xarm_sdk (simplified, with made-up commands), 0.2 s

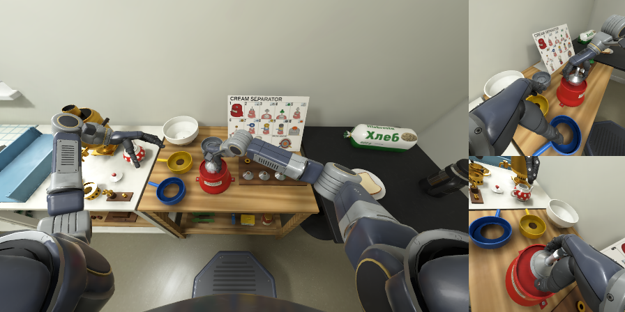R 506 96 137, -13 16 -98, 78 63 0, 62, tips 15 8 125, 24 84 125, 6 85 125, -10 43 56, -22 42 51. L 488 331 229, -32 -48 -82, -83 55 0, 96, tips 15 12 123, 21 -106 124, 4 -106 125, -13 -107 122, -28 -104 102. Base. Head 0 52. Camera 109 2 711, 61 0 -79, 0 -100 0
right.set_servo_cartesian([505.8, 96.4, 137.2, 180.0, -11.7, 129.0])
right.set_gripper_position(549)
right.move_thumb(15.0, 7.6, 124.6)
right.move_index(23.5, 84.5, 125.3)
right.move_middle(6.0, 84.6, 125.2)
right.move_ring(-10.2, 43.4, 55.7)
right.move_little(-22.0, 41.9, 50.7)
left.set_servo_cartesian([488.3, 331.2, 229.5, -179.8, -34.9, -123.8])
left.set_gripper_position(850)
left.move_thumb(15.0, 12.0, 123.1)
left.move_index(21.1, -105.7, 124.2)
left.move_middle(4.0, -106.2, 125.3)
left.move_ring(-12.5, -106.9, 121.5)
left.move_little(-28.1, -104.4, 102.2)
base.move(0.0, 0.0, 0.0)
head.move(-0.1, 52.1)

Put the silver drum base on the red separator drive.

right.set_servo_cartesian([506.3, 95.9, 133.5, 180.0, -11.7, 129.0])
right.set_gripper_position(417)
right.move_thumb(16.8, 32.9, 121.7)
right.move_index(22.6, 69.9, 124.2)
right.move_middle(5.6, 70.3, 122.7)
right.move_ring(-10.3, 43.7, 55.5)
right.move_little(-21.6, 41.9, 50.7)
left.set_servo_cartesian([488.3, 331.3, 229.4, -179.8, -34.9, -123.8])
left.move_thumb(15.0, 11.9, 123.1)
left.move_index(21.1, -105.6, 124.2)
base.move(0.0, -0.1, 0.0)
head.move(0.1, 52.1)
